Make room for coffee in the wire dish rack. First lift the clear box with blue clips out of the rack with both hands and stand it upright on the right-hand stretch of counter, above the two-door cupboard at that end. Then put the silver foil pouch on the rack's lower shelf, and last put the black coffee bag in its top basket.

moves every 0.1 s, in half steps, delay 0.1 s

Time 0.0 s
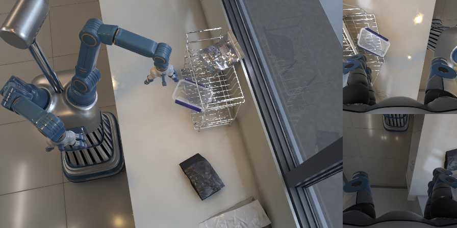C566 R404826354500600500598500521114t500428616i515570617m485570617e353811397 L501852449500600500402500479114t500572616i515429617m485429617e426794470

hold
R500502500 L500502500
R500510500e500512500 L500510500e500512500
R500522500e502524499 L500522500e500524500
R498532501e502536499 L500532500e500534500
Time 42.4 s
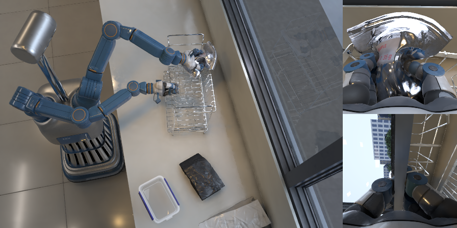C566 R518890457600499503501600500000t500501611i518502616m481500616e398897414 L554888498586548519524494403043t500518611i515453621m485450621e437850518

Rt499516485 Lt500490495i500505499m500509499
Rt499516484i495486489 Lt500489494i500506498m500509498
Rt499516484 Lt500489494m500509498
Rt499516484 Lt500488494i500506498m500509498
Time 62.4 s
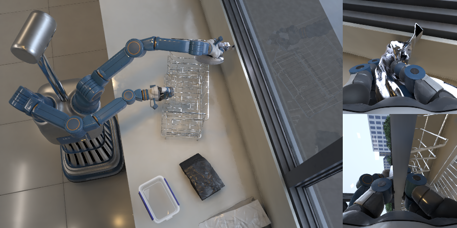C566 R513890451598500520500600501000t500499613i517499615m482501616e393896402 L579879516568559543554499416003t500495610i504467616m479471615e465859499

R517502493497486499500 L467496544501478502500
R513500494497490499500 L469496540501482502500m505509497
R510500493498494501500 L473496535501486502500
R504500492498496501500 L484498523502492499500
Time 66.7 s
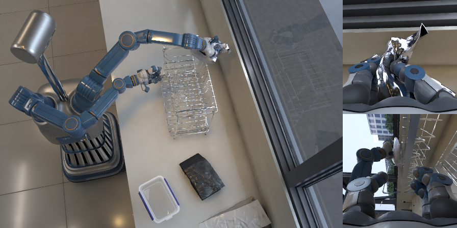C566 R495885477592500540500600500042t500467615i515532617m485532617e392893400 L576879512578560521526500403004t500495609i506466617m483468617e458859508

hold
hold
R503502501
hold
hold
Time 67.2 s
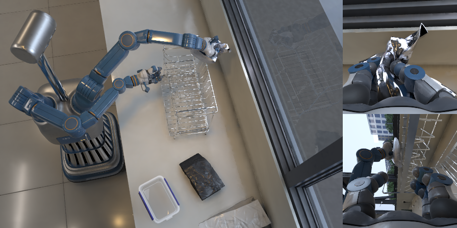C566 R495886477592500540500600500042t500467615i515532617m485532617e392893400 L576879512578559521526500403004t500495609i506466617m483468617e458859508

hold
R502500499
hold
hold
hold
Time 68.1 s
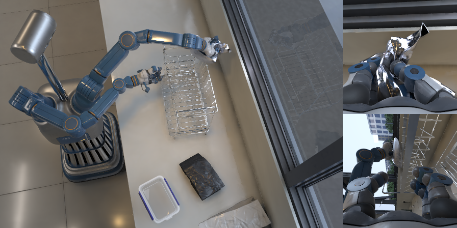C566 R495886477592500540500600500042t500467615i515532617m485532617e392893400 L576879512578559521526500403004t500494609i507466617m483468617e458859508

hold
hold
hold
hold
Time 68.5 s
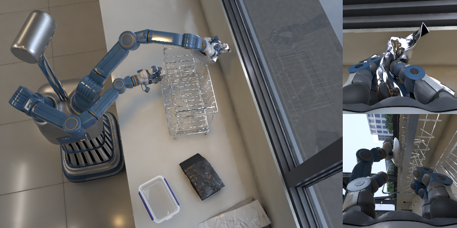C566 R495886477592500540500600500042t500467615i515532617m485532617e392893400 L576879512578559521526500403004t500495609i507466617m483468617e458859508

hold
hold
hold
hold
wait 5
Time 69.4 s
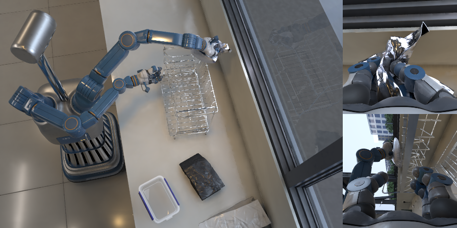C566 R495886477592500540500600500042t500467615i515532617m485532617e392893400 L576879512578559521526500403004t500495609i507467617m483468617e458859508

hold
hold
hold
hold
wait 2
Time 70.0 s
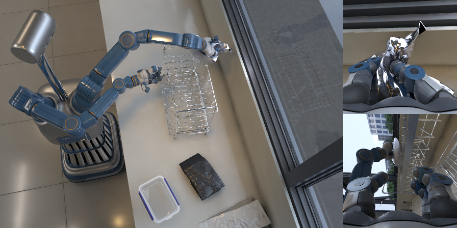C566 R495886477592500540500600500042t500467615i515532617m485532617e392893400 L576879512578559521526500403004t500495609i507467617m483468617e458859508

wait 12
L495488496
L488474493
L483466492
L483464492
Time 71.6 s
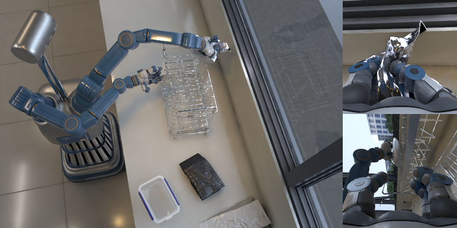C566 R495886477592500540500600500042t500467615i515532617m485532617e392893400 L574876511578559521526500403004t500495609i507467617m483468617e456857508

L483464492502500499500
L485468493m501513495
L492480496
hold
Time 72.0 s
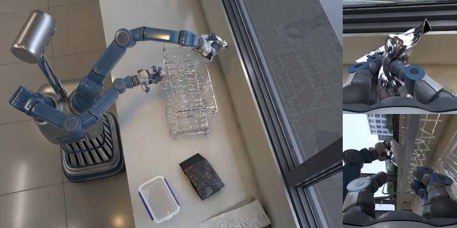C566 R495886477592500540500600500042t500467615i515532617m485532617e392893400 L571869510578559521526500403004t500494609i509467617m484467617e453853508

hold
L499496498
hold
hold
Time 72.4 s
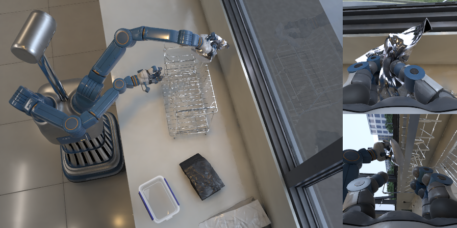C566 R495886477592500540500600500042t500467615i515532617m485532617e392893400 L570868510578559521526500403004t500494609i509467617m483467617e453852508

L498480494
L497464488
L496456483
L495460486
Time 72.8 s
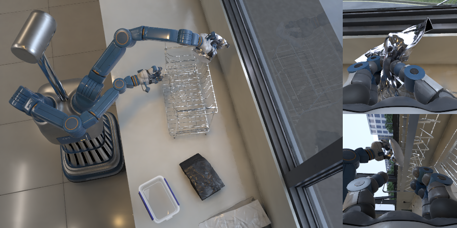C566 R495886477592500540500600500042t500467615i515532617m485532617e392893400 L570865508578559521526500403004t500494609i509467617m483467618e453851506

L496474491
L494484495
hold
hold
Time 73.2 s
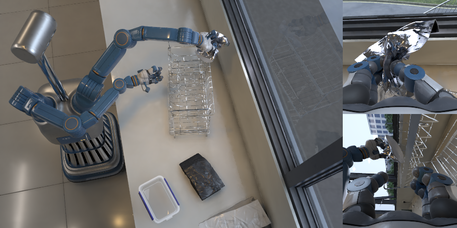C566 R495886477592500540500600500042t500467615i515532617m485532617e392893400 L569859506578559521526500403005t500494609i509467616m484467618e453850504

hold
hold
L497496499
hold
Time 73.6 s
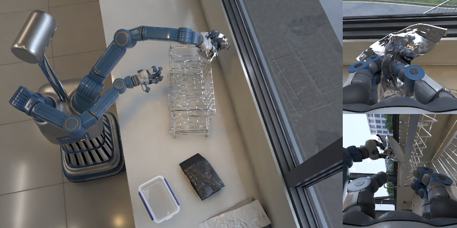C566 R495886477592500540500600500042t500467615i515532617m485532617e392893400 L569859506578558521526500403003t500493608i509467616m484467618e453850504

hold
Lt500494494
hold
hold
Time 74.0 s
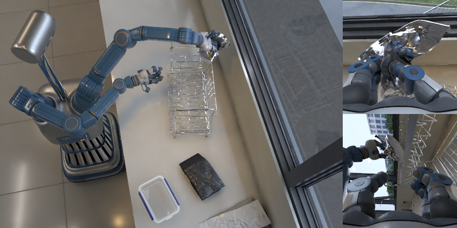C566 R495886477592500540500600500042t500467615i515532617m485532617e392893400 L570860506578559521526500403003t500493608i509467616m484467618e453850504

hold
hold
hold
hold
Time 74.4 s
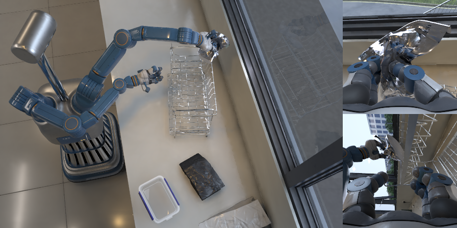C566 R495886477592500540500600500042t500467615i515532617m485532617e392893400 L570860506578559521526500403003t500492607i509467616m485467618e453850504

hold
hold
hold
hold
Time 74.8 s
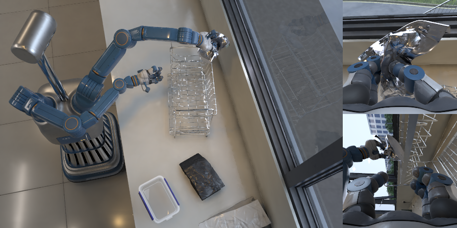C566 R495886477592500540500600500042t500467615i515532617m485532617e392893400 L570860506578558521526500403003t500492608i509467616m485467618e453850504

hold
hold
hold
hold
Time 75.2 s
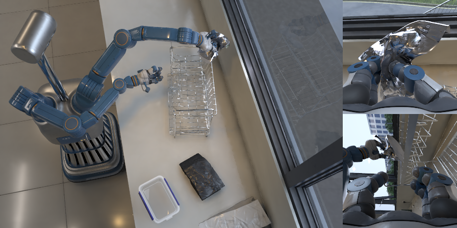C566 R495886477592500540500600500042t500467615i515532617m485532617e392893400 L569860506578558521526500403003t500492608i509467616m485467618e453850504

hold
hold
hold
hold
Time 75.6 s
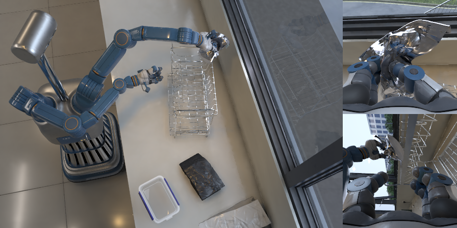C566 R495886477592500540500600500042t500467615i515532617m485532617e392893400 L570860506578559521526500403002t500492608i509467616m485467618e453850504

hold
hold
hold
hold
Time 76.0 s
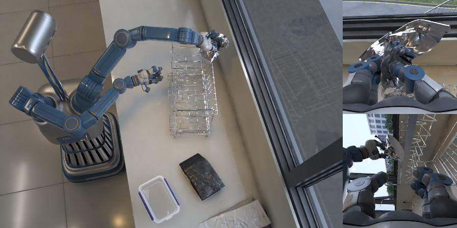C566 R495886477592500540500600500042t500467615i515532617m485532617e392893400 L570860506578559521526500403002t500492608i509467616m485467618e453850504

hold
hold
hold
hold
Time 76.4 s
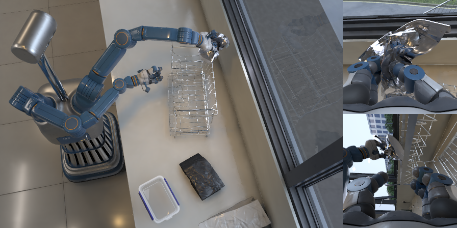C566 R495886477592500540500600500042t500467615i515532617m485532617e392893400 L570860506578559521526500403002t500492608i509467616m484467618e453850504

hold
hold
hold
hold
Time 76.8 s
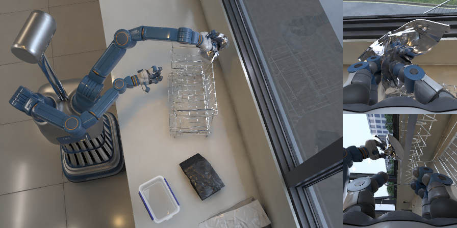C566 R495886477592500540500600500042t500467615i515532617m485532617e392893400 L570860506578559521526500403002t500492608i509467616m484467618e453850504

hold
hold
hold
hold
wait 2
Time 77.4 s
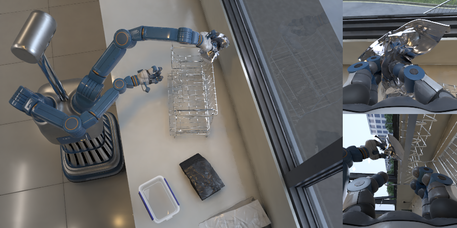C566 R495886477592500540500600500042t500467615i515532617m485532617e392893400 L569860506578559521526500403002t500492608i509468616m484467618e453850504

hold
hold
hold
hold
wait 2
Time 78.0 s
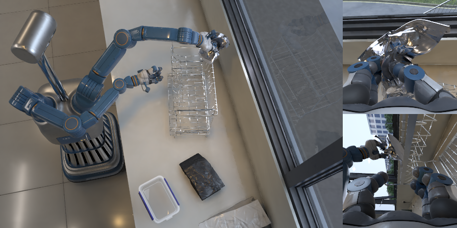C566 R495886477592500540500600500042t500467615i515532617m485532617e392893400 L569860506578559521526500403002t500493608i509468616m484467618e453850504

hold
hold
hold
hold
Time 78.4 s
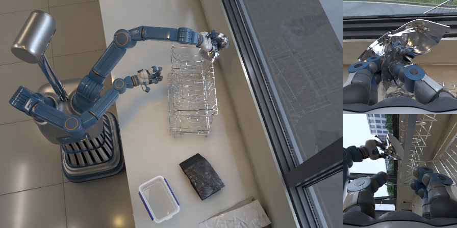C566 R495886477592500540500600500042t500467615i515532617m485532617e392893400 L570860506578559521526500403002t500493608i509468616m484467618e453850504

hold
hold
hold
hold
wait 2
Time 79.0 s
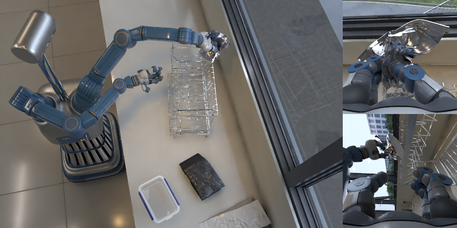C566 R495886477592500540500600500042t500467615i515532617m485532617e392893400 L569860506578559521526500403002t500493608i509468616m484468618e453850504

hold
hold
hold
hold
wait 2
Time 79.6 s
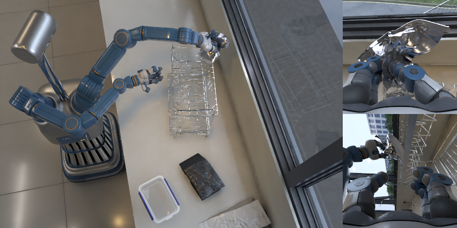C566 R495886477592500540500600500042t500467615i515532617m485532617e392893400 L569860506578559521526500403002t500493608i509468616m484468618e453850504

hold
hold
hold
hold
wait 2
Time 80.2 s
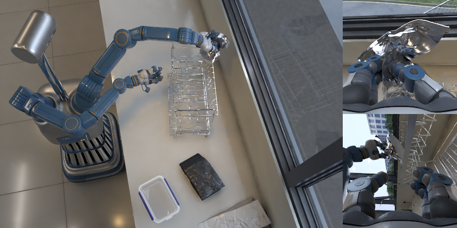C566 R495886477592500540500600500042t500467615i515532617m485532617e392893400 L569860506578559521526500403002t500493608i509468616m484468617e453850504

hold
hold
hold
hold
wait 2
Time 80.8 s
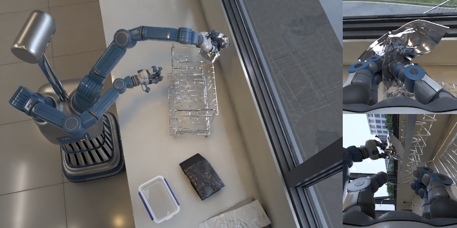C566 R495886477592500540500600500042t500467615i515532617m485532617e392893400 L569860506578559521526500403002t500493608i509468616m484468617e453850504

hold
hold
hold
hold
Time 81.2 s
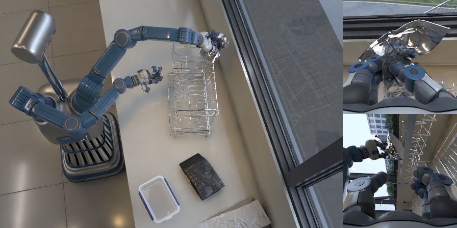C566 R495886477592500540500600500042t500467615i515532617m485532617e392893400 L570860506578559521526500403002t500493608i509468616m484468617e453850504

hold
hold
hold
hold
hold
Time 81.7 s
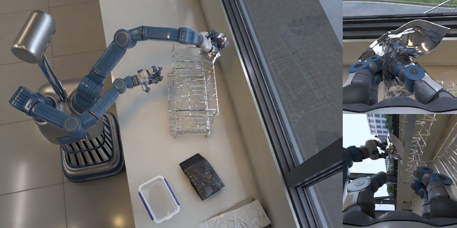C566 R495886477592500540500600500042t500467615i515532617m485532617e392893400 L569860506578559521526500403002t500493608i509468616m484468617e453850504

hold
hold
hold
hold
hold
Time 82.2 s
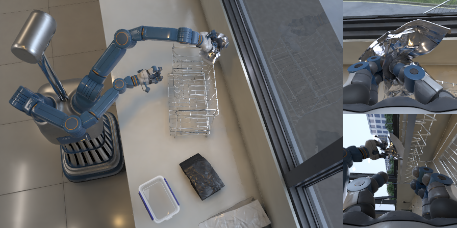C566 R495886477592500540500600500042t500467615i515532617m485532617e392893400 L569860506578559521526500403002t500493608i509468616m483468617e453850504

hold
hold
Lt500493493
hold
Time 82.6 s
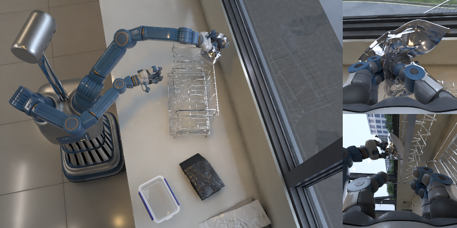C566 R495886477592500540500600500042t500467615i515532617m485532617e392893400 L569860506578559521526500403002t500494609i509468616m483469617e453850504

hold
hold
hold
hold
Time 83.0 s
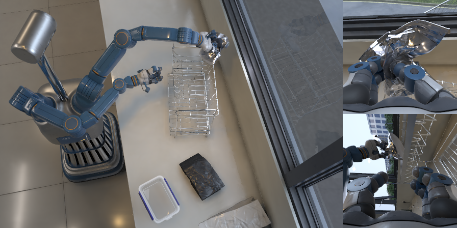C566 R495886477592500540500600500042t500467615i515532617m485532617e392893400 L569859506578559521526500403002t500494609i508468616m485469617e453850504

hold
hold
hold
hold
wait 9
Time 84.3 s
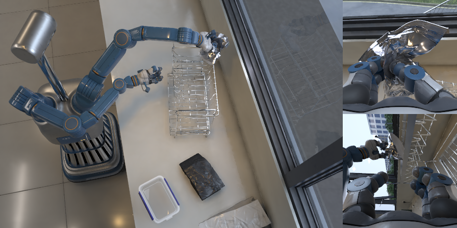C566 R495886477592500540500600500042t500467615i515532617m485532617e392893400 L569859506578559521526500403002t500494608i509468616m484469617e453850504

hold
hold
hold
hold
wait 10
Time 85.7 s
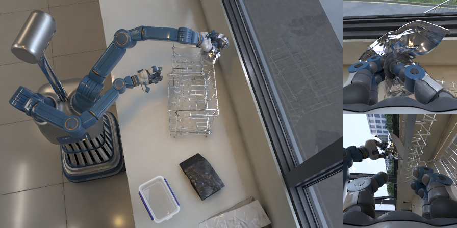C566 R495886477592500540500600500042t500467615i515532617m485532617e392893400 L569859506578559521526500403002t500494609i509468616m484469617e453850504

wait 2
L499474498
L499452496
L500446493
L501448494
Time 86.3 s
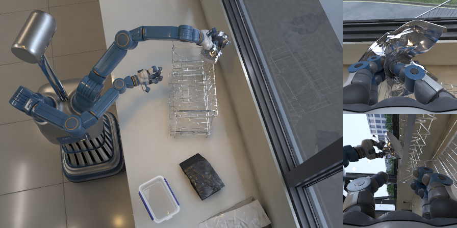C566 R495886477592500540500600500042t500467615i515532617m485532617e392893400 L570852506578559521526500403002t500494609i509468616m483470616e456849501

L499466498
hold
hold
hold
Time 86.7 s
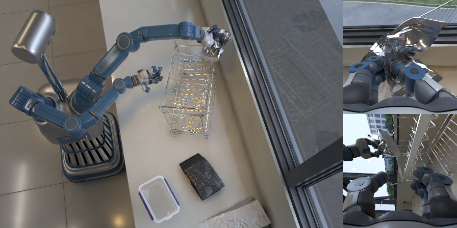C566 R495886477592500540500600500042t500467615i515532617m485532617e392893400 L570848505578559521526500403002t500494609i509468616m482470616e457849498

hold
hold
hold
hold
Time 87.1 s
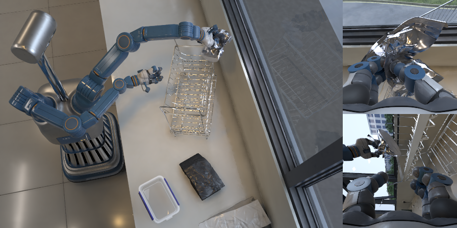C566 R495886477592500540500600500042t500467615i515532617m485532617e392893400 L570848505578559521526500403002t500494609i509468616m482470616e457849498

hold
hold
hold
hold
hold
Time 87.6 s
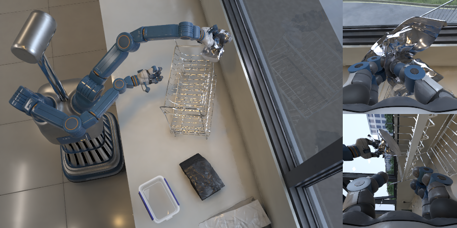C566 R495886477592500540500600500042t500467615i515532617m485532617e392893400 L570849505578559521526500403002t500494609i508468616m482471616e457849498

hold
hold
hold
hold
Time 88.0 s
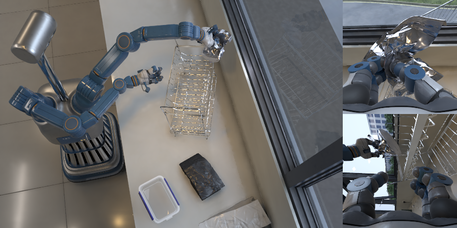C566 R495886477592500540500600500042t500467615i515532617m485532617e392893400 L570849505578559521526500403002t500494609i508468616m482471616e457849498

Lm503509496
hold
hold
hold
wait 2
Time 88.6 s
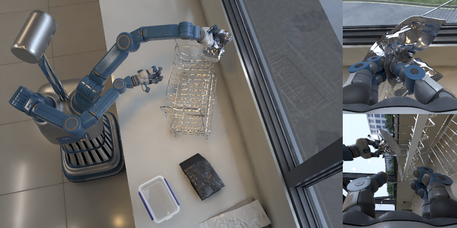C566 R495886477592500540500600500042t500467615i515532617m485532617e392893400 L570849505578559521526500403002t500494609i508468616m482471616e457849498

hold
hold
hold
hold
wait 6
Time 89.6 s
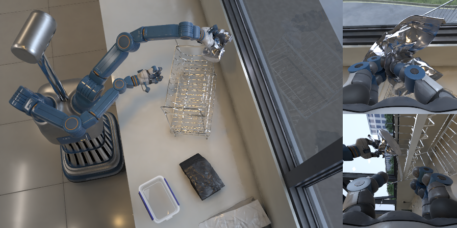C566 R495886477592500540500600500042t500467615i515532617m485532617e392893400 L570849505578559521526500403002t500494609i508468616m482471616e457849498

hold
hold
hold
hold
